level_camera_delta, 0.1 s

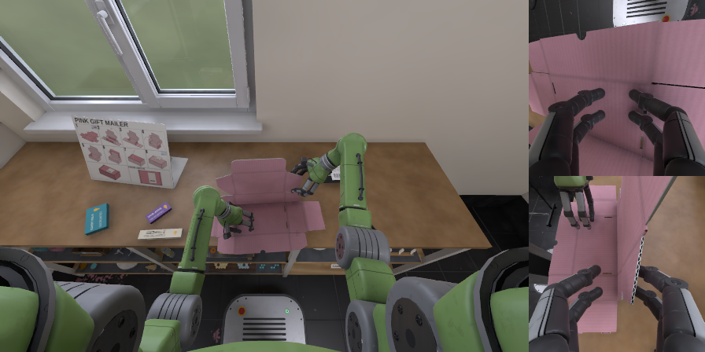R 124 661 431, -57 82 -2, -7 -2 100, 41, tips 18 -30 147, 18 27 146, -18 30 147, -18 -30 146. L -82 785 312, 40 92 2, -92 40 -2, 33, tips 18 24 146, 18 -25 147, -18 -25 147, -18 26 147. Base. Head 0 54. Camera 1611, 0 81 58, 100 0 0

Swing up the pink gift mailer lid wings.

R496517544495507500501t500499499i500500499m500499500r500500500 L492502497500500502514t499514503i500500500m500501501r500509502
